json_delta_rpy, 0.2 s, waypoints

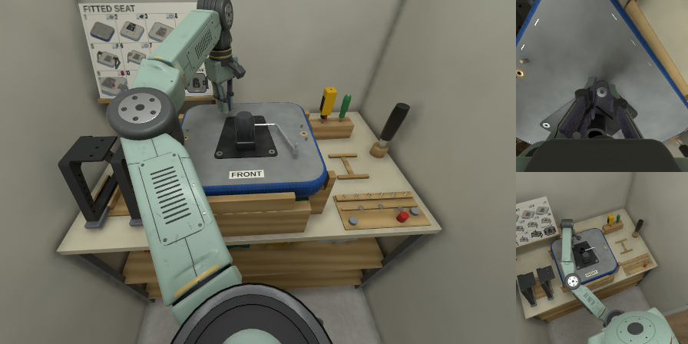R 873 54 973, 0 0 -100, 70 -71 0, 17. Base. Head -4 47. Camera 235 -6 1329, 68 -5 -73, -7 -100 0

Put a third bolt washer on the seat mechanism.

{"arm": {"position": {"x": -1.1, "y": -0.9, "z": -3.0}, "grip": 0.12}, "base": {"forward": 0.0, "left": -0.1, "turn_left": 0.0}}
